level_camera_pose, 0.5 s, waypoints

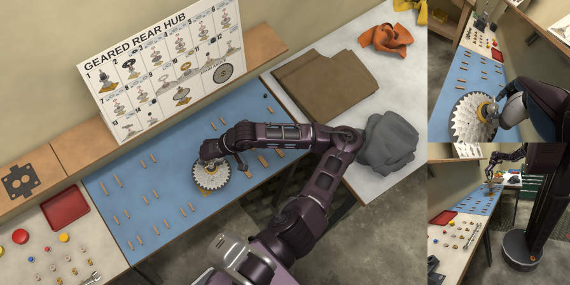R -17 1292 495, 0 100 0, -100 0 0, 17, tips 13 18 104, 13 59 105, 6 37 56, -9 35 49, -18 35 44. Base. Camera 2256, -1 92 40, 100 1 0
R496823374500600500400500500017t500500500i500500500m500500500r500500500l500500500 B500500500

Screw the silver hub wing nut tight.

R495823374500600500400500500034t500489500i500513500m500499507r500499505l500499503
